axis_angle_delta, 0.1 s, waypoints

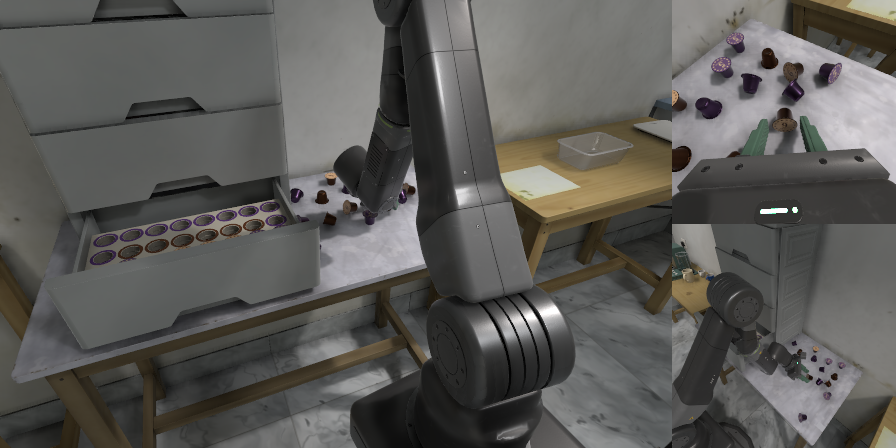R 571 -193 28, 39 -59 -71, -83 -56 0, 45. Base. Camera -117 287 536, 74 -37 -57, -45 -89 -1

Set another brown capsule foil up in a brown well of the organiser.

position: 0.0 -0.1 -0.4; rotation: 0.37 -0.37 0.85 0.5
base: 0.0 0.0 0.0
